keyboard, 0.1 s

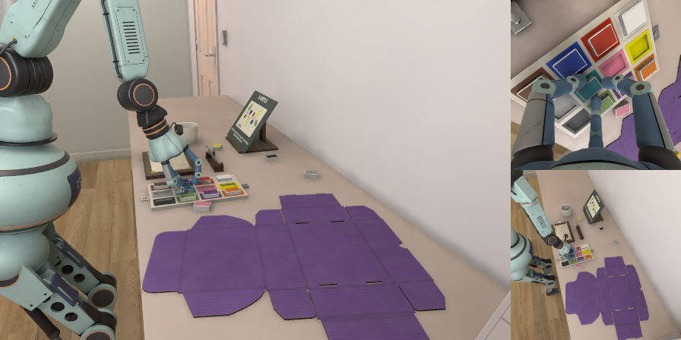R -175 390 939, 38 92 11, 69 -20 -70, 31, tips 0 -25 146, 16 9 144, -23 14 146. Base. Camera 418, 0 35 94, 100 0 0

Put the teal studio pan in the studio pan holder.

> r4 z14 thumb 0 -4 1 index 4 3 2 middle -2 1 0
